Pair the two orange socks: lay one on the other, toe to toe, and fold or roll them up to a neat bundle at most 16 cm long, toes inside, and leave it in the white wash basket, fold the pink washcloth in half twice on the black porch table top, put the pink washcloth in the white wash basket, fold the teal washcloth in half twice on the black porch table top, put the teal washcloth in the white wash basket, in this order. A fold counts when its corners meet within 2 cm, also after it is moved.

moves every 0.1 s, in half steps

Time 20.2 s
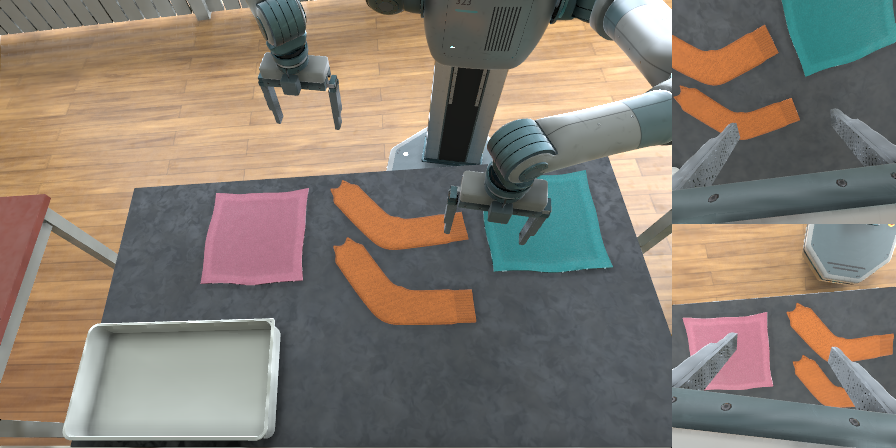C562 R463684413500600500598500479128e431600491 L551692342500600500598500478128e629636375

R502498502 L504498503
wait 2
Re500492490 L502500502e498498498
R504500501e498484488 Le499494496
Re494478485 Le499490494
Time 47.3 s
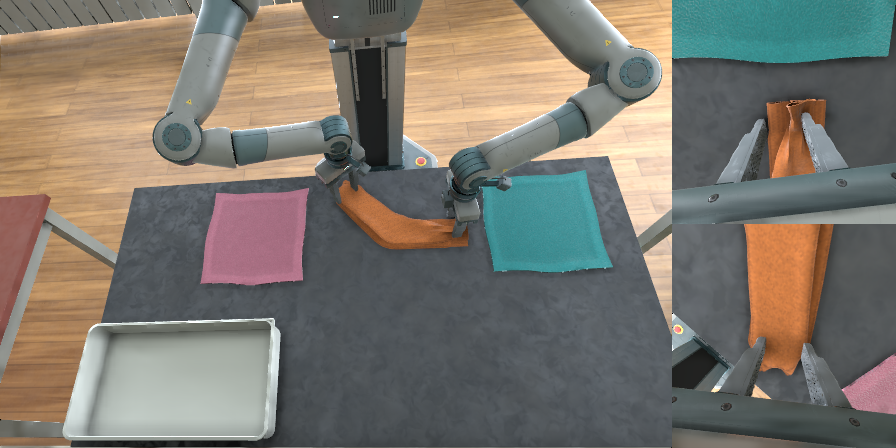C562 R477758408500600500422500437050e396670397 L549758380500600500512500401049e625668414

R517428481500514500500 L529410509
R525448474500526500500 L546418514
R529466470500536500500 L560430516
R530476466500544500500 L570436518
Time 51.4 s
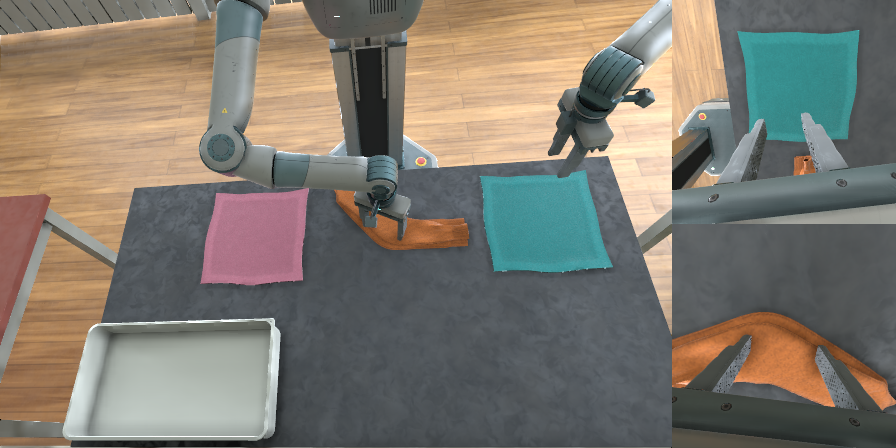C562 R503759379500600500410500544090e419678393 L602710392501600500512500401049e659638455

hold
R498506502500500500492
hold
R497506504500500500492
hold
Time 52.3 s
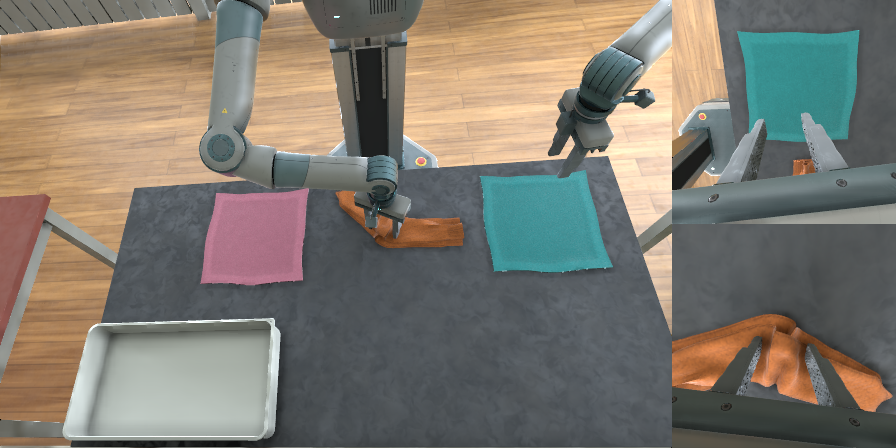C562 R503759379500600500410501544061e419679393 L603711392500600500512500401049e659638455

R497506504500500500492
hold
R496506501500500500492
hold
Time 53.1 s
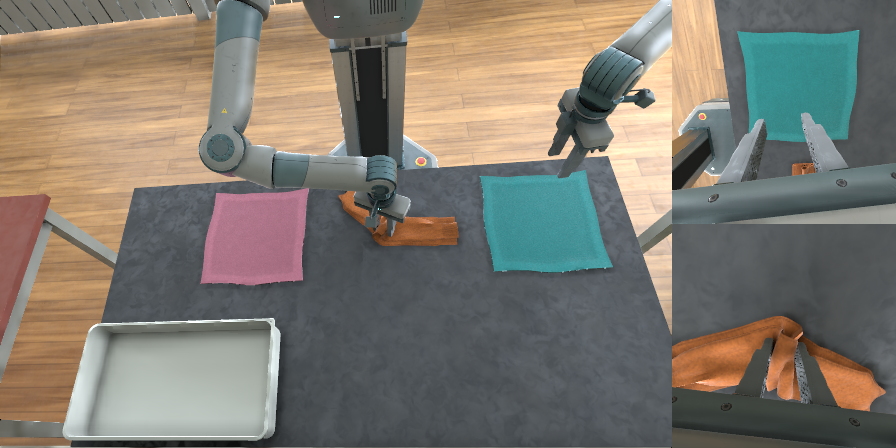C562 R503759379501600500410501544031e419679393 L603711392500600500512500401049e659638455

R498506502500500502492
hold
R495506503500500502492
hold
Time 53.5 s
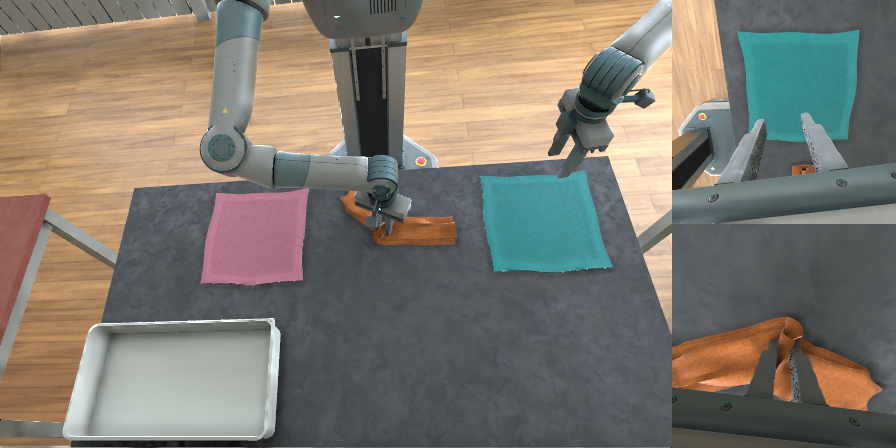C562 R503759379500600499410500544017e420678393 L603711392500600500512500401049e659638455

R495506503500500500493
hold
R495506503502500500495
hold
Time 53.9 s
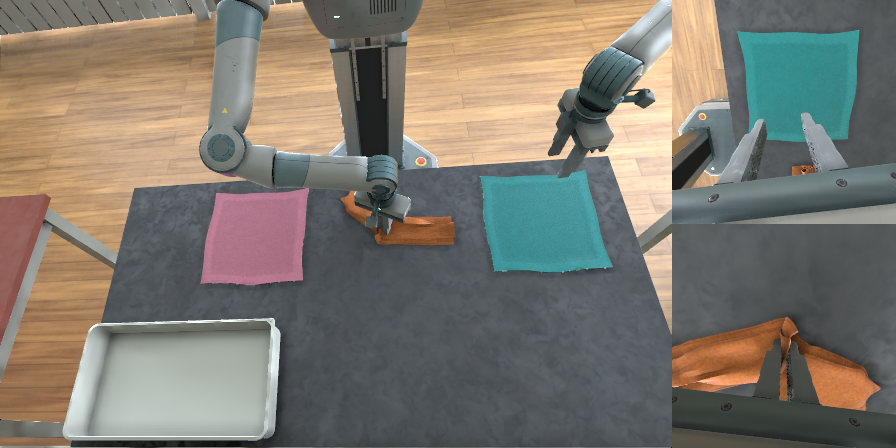C562 R503759379500600499410501544008e419678393 L603711392501600500512500401049e659638455

R497506504500500500497
hold
R497506504500500500497
hold
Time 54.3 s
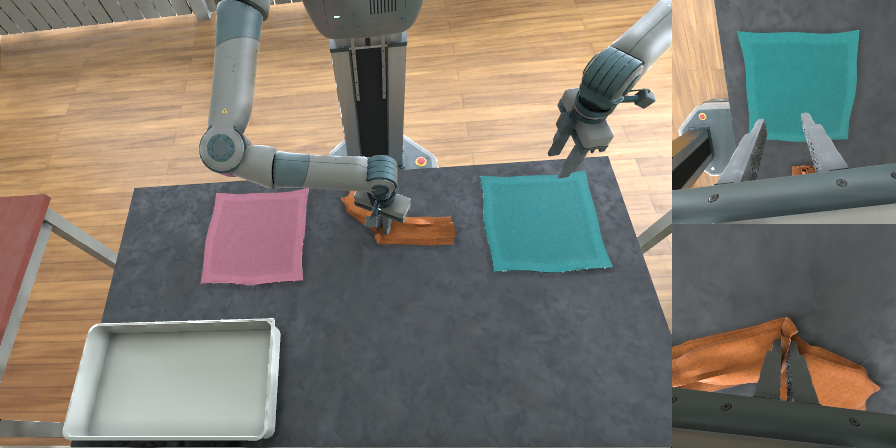C562 R503759379501600499410501544008e419679393 L602711392500600500512500401049e659638455

hold
hold
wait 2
R516478501489490502500
R535452498477478502500
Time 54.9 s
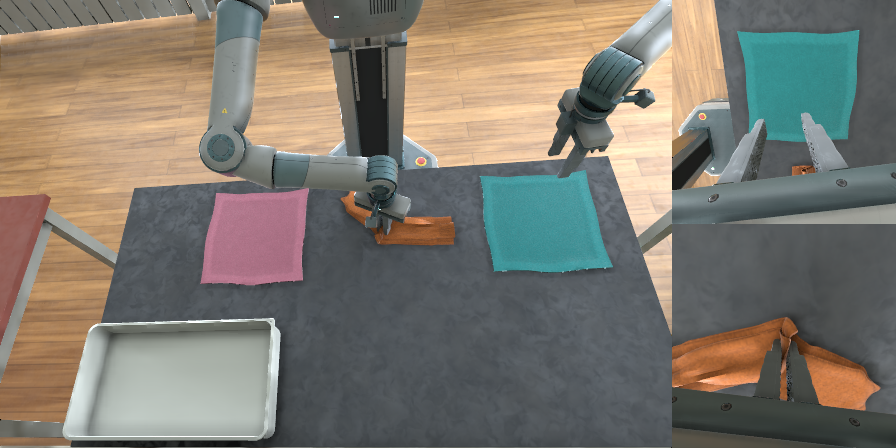C562 R503759379500600499410501543008e420678393 L602711392501600500512500401049e659638455

R553426497467468503500
R560414496465466504500
R565410499465466504500
R569410499469470505500e571442473
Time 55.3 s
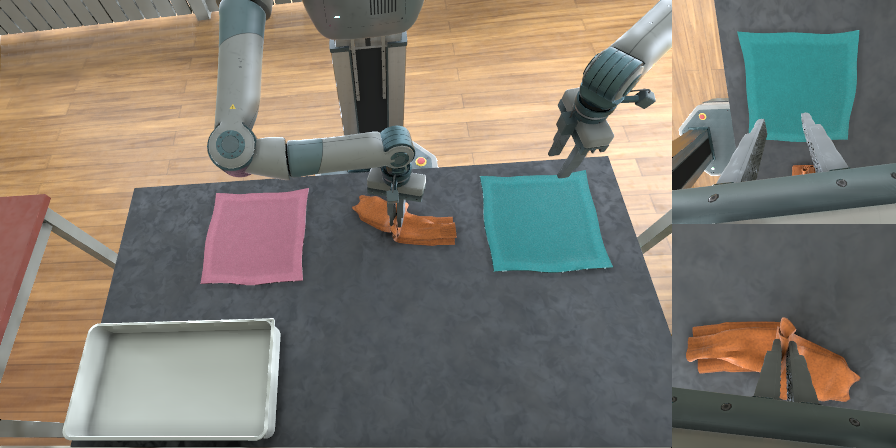C562 R513747378500598480403505525008e428671389 L603711392500600500512500401049e659638455

R579406501473474504500e585438476
R589402503477478504500
R596400506479480507500
R600400509481482507500
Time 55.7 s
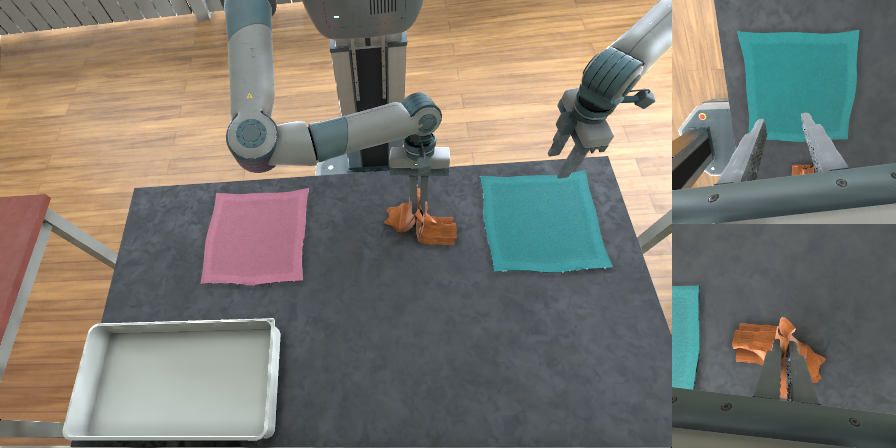C562 R525733378501595468401506512008e443661385 L602711392501600500512500401049e659638455

R602398509481482507500
R598402508481482505500
R580416507482482501500
R552440505483484495500
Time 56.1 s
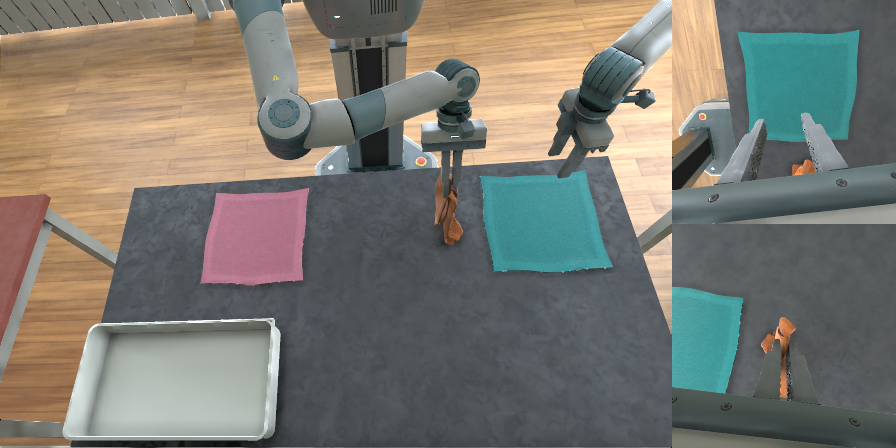C562 R542717379501590457400502502008e460651385 L603711392500600500512500401049e659638455

R498486502488490486500
R450528498493494479500
R415558498498498475500
R405568498500498476500e365556498
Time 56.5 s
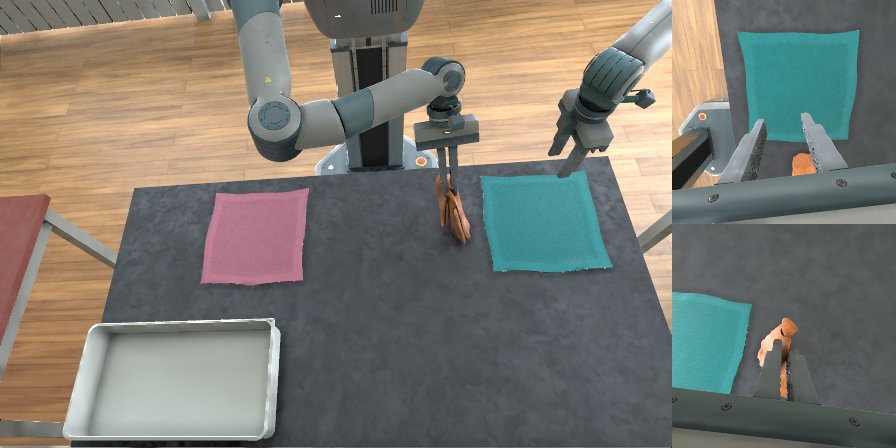C562 R542715379511587452401510496008e451653384 L603711392500600500512500401049e659638455

R407570501502500478500
R409570499501500480500
R411568499501500480500
R411568499501500480500e361556534
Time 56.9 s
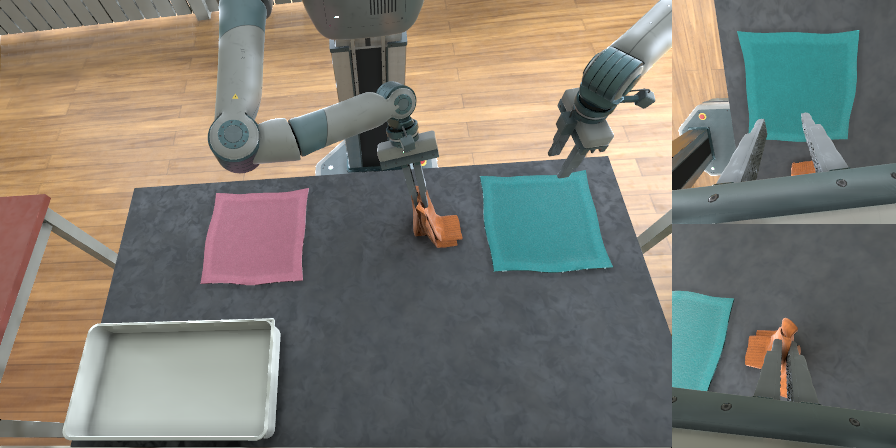C562 R526727378522585452403522496008e429663386 L603711392500600500512500401049e659638455

R411566499502500478500e361550542
R413568498502500478500e364548550
R419568499502500478500e369546557
R421566499500498478500e374544564
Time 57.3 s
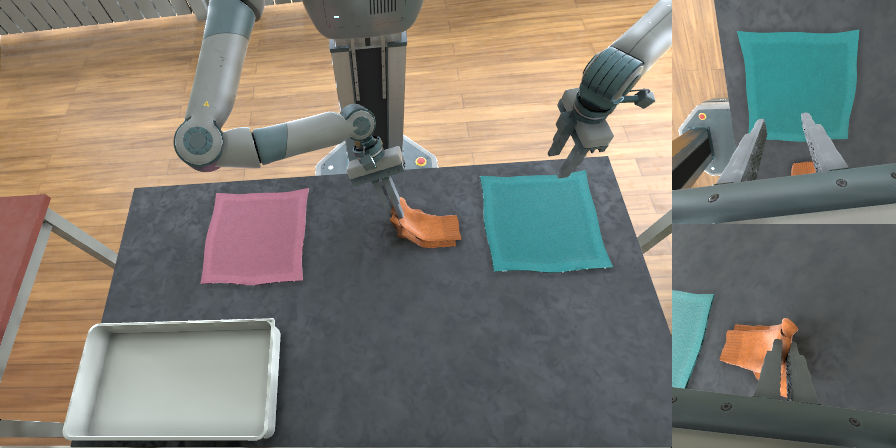C562 R512738378532582453406534496008e406671393 L602711392500600500512500401049e659638455

R421562499500500476500e377538571
R421558499500500478500e379540579
R421546499501500484500e393538582
R423534497e408530576
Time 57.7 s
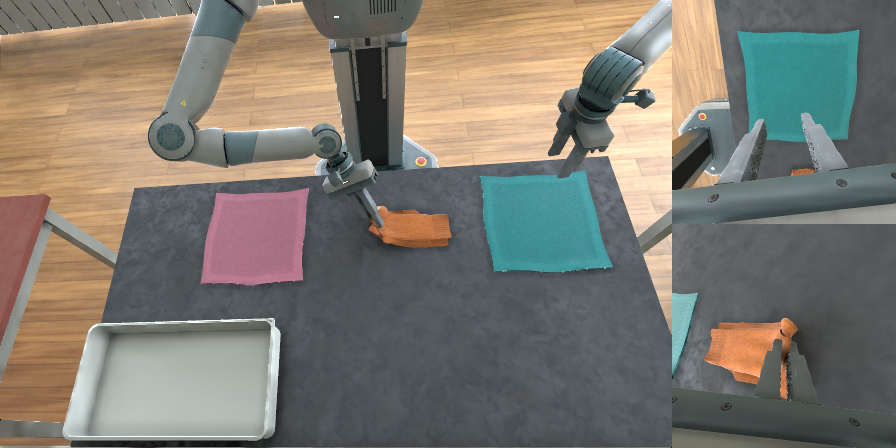C562 R498750377543577454412547496008e386678406 L603711392500600500512500401049e659638455

R423520497
R427514498
R447506499
hold
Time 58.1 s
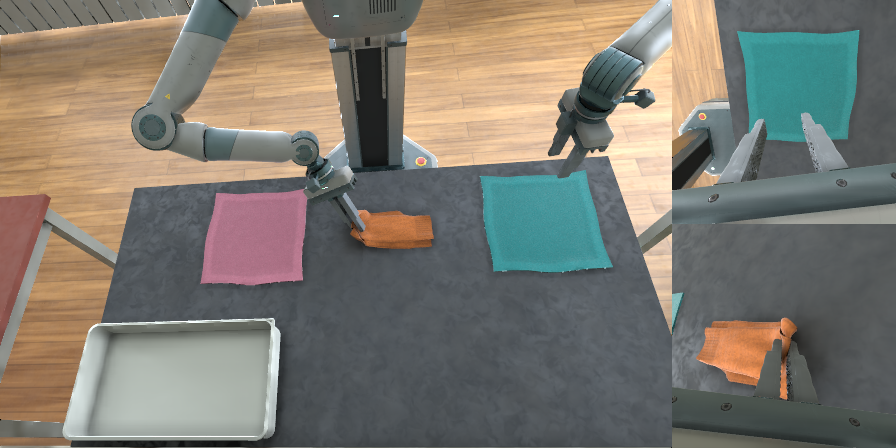C562 R487753377544577454412548496008e375679415 L603711392500600500512500401049e659638455

hold
R496500501
hold
hold
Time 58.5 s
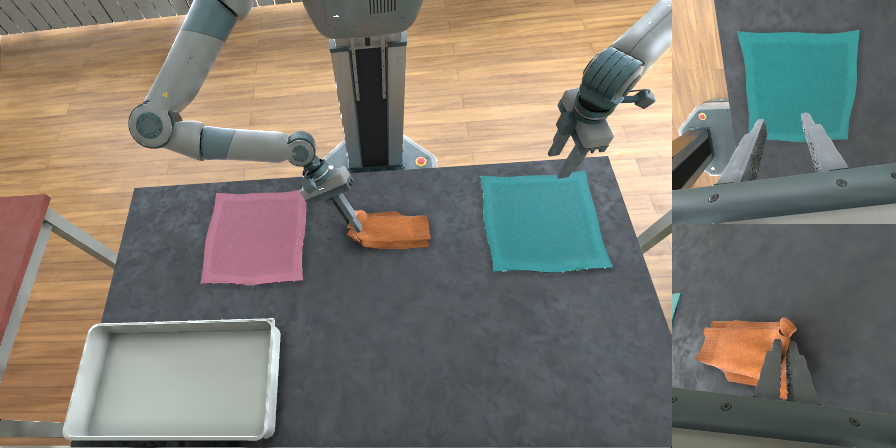C562 R485753377544577454412548496008e374679416 L603711392500600500512500401049e659638455

hold
R500498502500500498540
R500498502500500498540
R500498502500500498528
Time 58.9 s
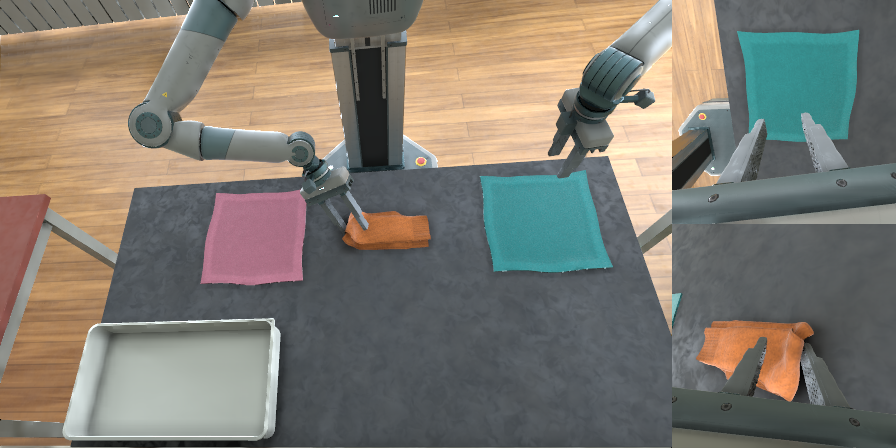C562 R485753377544577454412548496050e374679416 L602711392500600500512500401049e659638455

hold
R494480511
R485446528
R490430535501500508500e493464483
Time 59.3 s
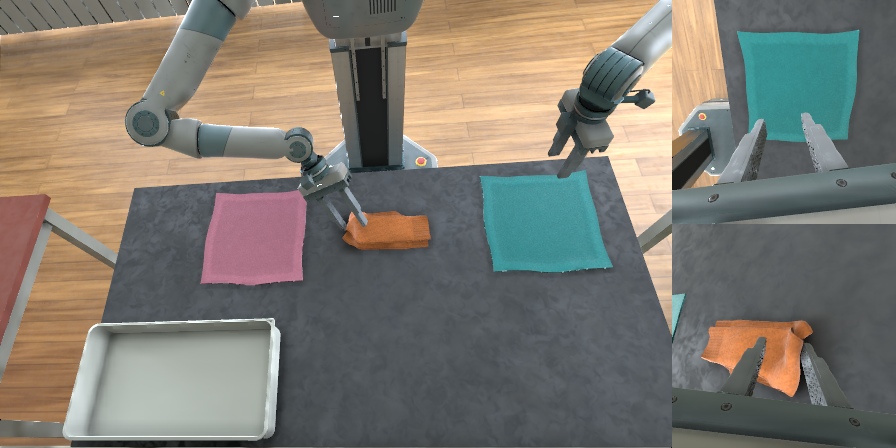C562 R484749379544577454413548496050e372678416 L603711392500600500512500401049e659638455

R507438530507498521500e534456445
R530458515511496532500e584454409
R548474504515496541500
R561478498515496545500
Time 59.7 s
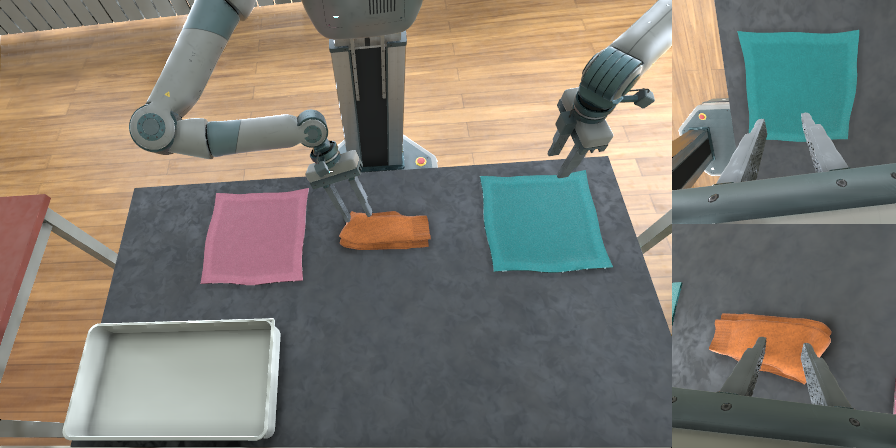C562 R489742381531586459406533497050e381671405 L602711392501600500512500401049e659638455

R568478495517496545500
R570476495515496545500e671450411
R570476495517496545500e673448425
R557478497512496536500e645456447
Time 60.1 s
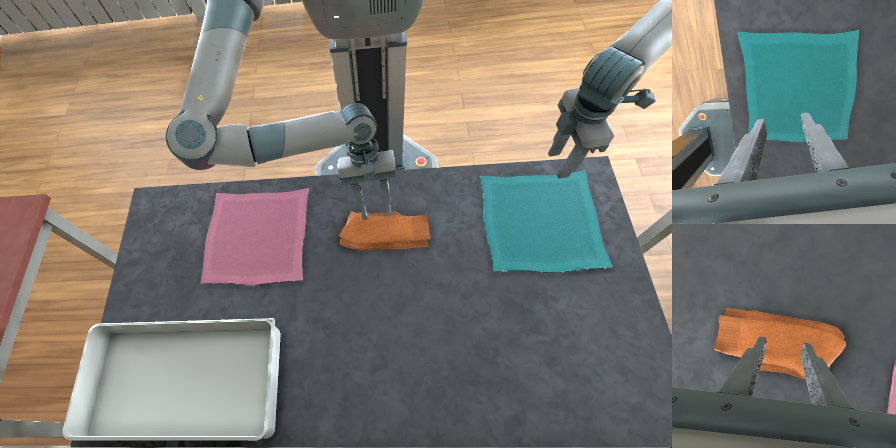C562 R499739380511594467401511497050e408664390 L603711392501600500512500401049e659638455

R536486500508498524500 Le499496496
hold
hold
hold
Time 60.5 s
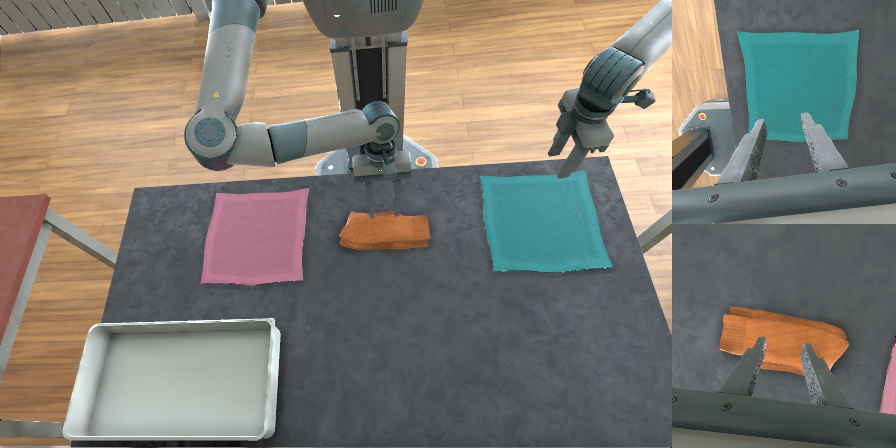C562 R504737380501596470400500496050e420660386 L602711392501600500512500401049e659637455

R498498502
hold
hold
R499524496500500500535
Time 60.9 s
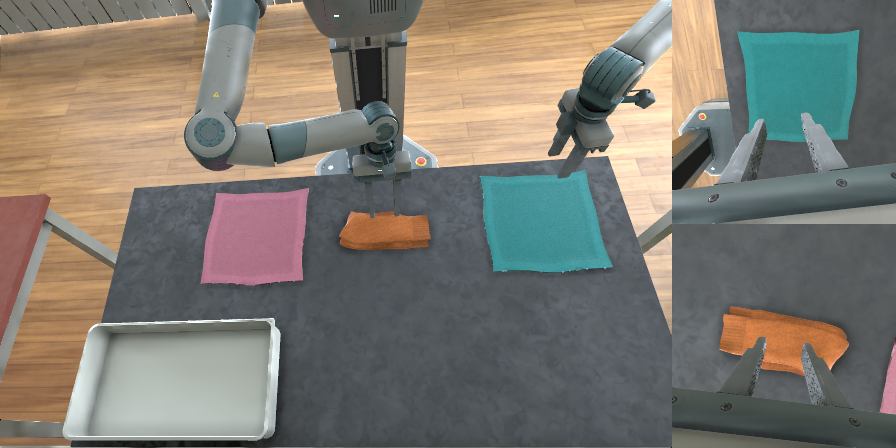C562 R504737380501595470400500496050e420660386 L603711392500600500512500401049e659637455

R497548491
R496572489500502500500
R498574488
R498570489500502500500
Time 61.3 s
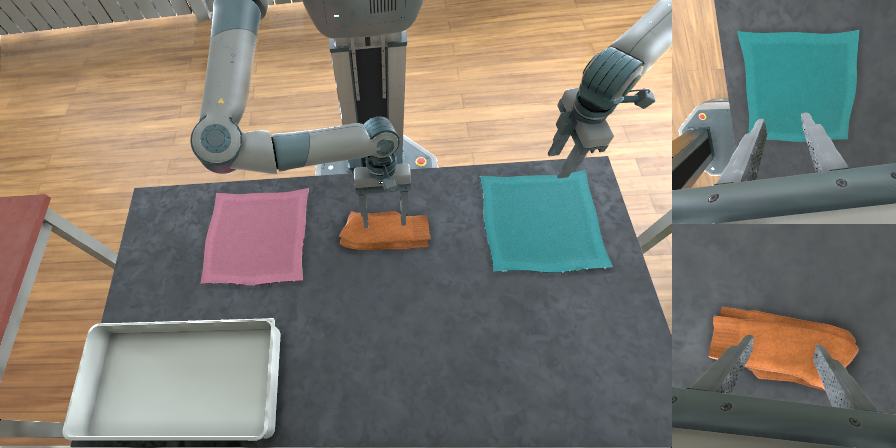C562 R504749378501596471400500497085e420666388 L602711392501600500512500401049e659637455

R497562491500502500500
R499552496
R498542500e505520505
R498526502e504512503
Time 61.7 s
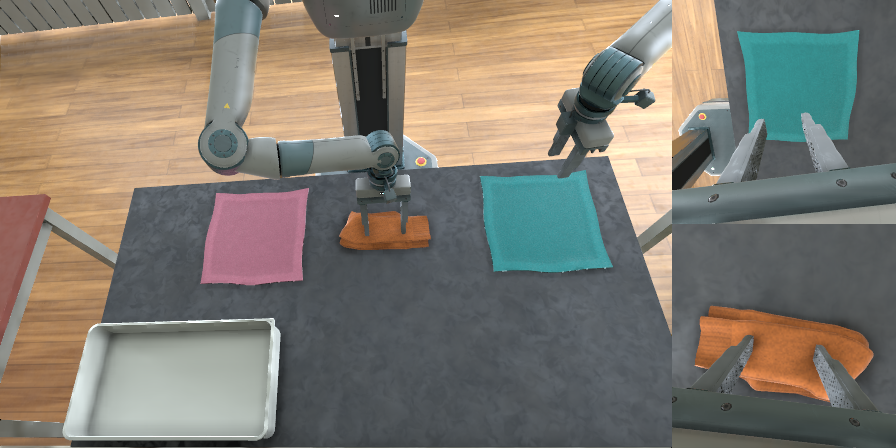C562 R504757377500596471400500498085e421671390 L603711392500600500512500401049e659637455

hold
hold
hold
R498504502500500500492
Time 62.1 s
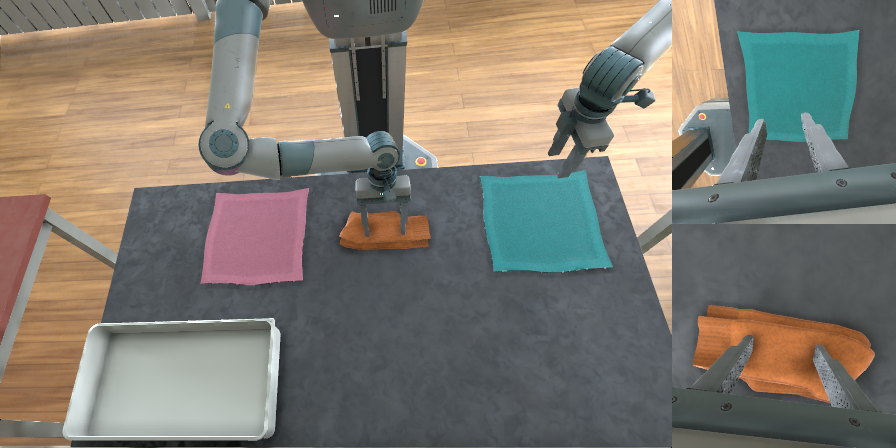C562 R504758377500596470400500498084e421672390 L603711392500600500512500401049e659638455

hold
hold
R498504502500500498492
hold
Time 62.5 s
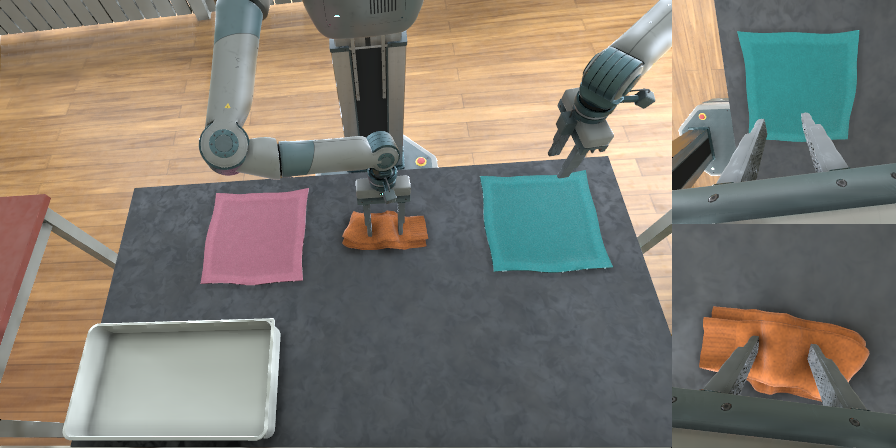C562 R504758377501596470400500498069e421672390 L603711392500600500512500401049e659638455

R498504502500500498492
R498504502500500500500
R498504502500500500492
hold
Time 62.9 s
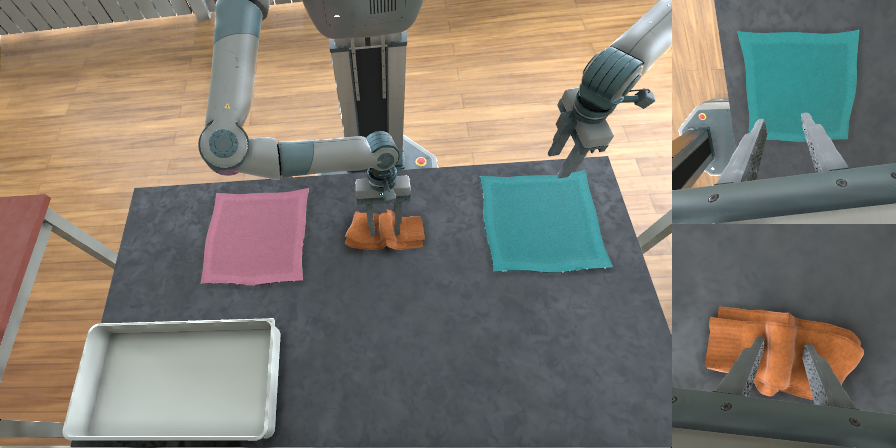C562 R504758377501596470400500498055e421672390 L603711392500600500512500401049e659638455

R498504502500500500492
hold
R497504504500500500492
hold
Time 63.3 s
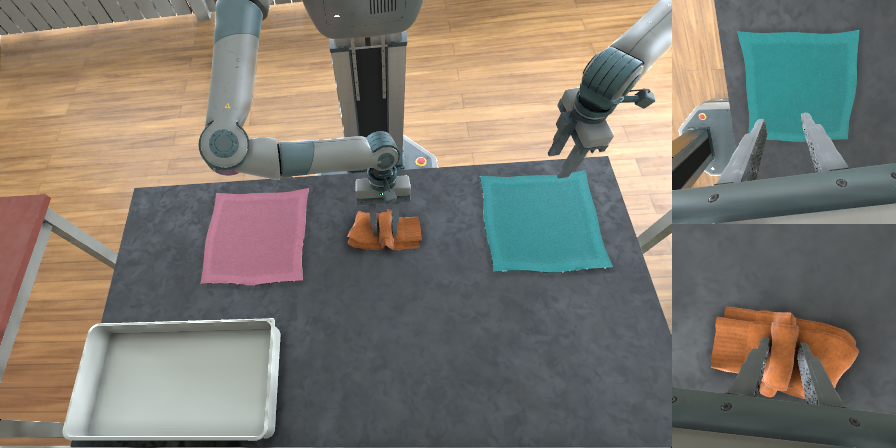C562 R504758377500595470400500498040e421672390 L603711392500600500512500401049e659638455

R497504504500500498492
hold
R498504502500500500492
hold
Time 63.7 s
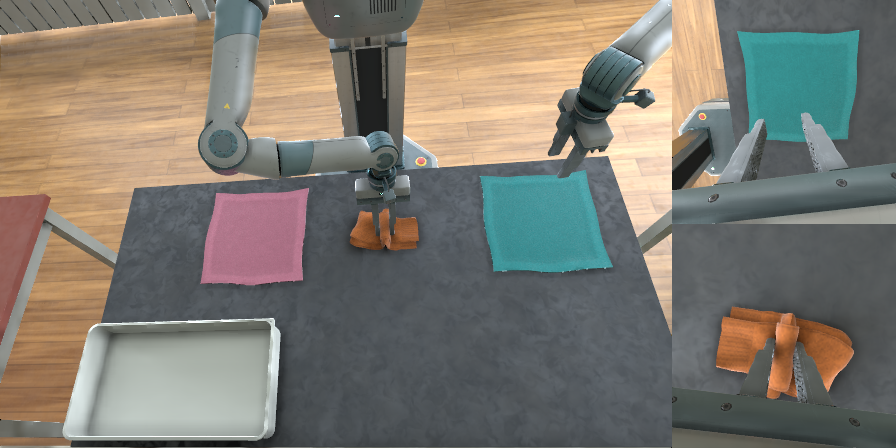C562 R504758377501595470400500498026e421672390 L602711392501600500512500401049e659638455

R500504502500500500492
hold
R498504502500500498492
hold
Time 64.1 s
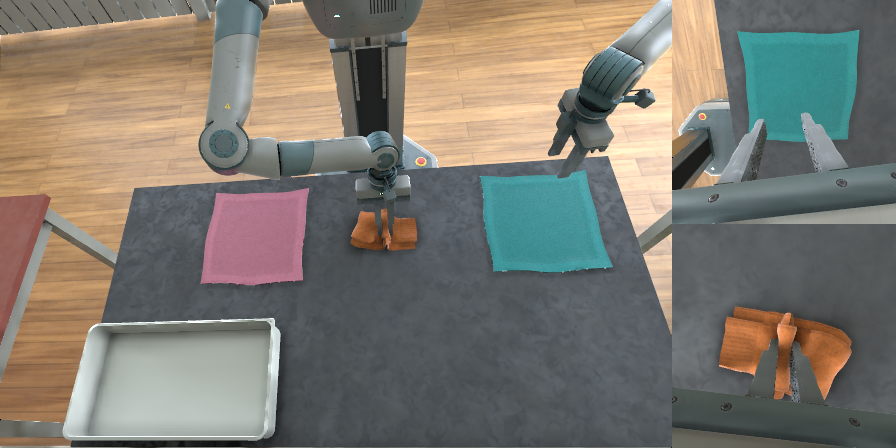C562 R504758377501595470400500498016e421672390 L603711392500600500512500401049e659638455

R498504502500500500493
hold
hold
hold
R497504504500502500494
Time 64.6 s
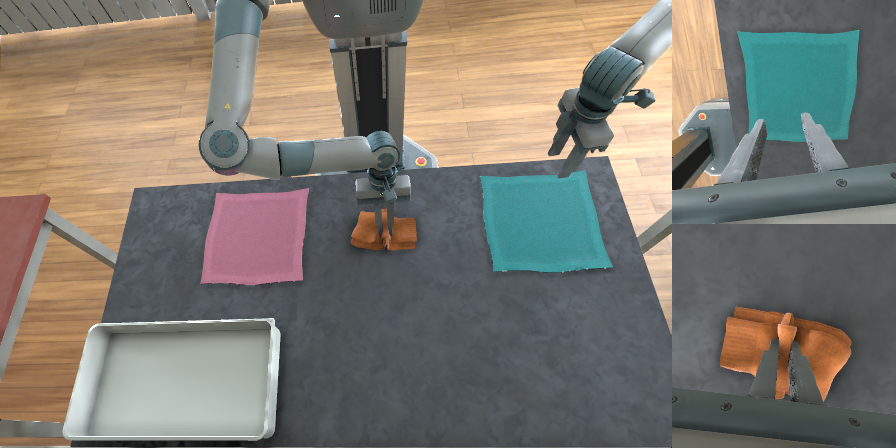C562 R504758377501595470400500497014e421672390 L603711392500600500512500401049e659638455

hold
hold
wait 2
R498468502
R496430501
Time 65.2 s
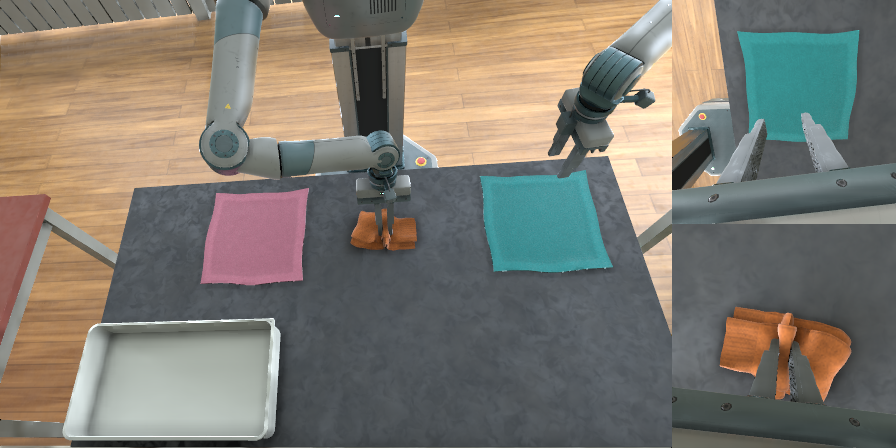C562 R504757377500595470400500498013e421672390 L603711392500600500512500401049e659638455

R498396502e491438478
R496382501e494428477
R497380504e496424477
R497380504502500500500
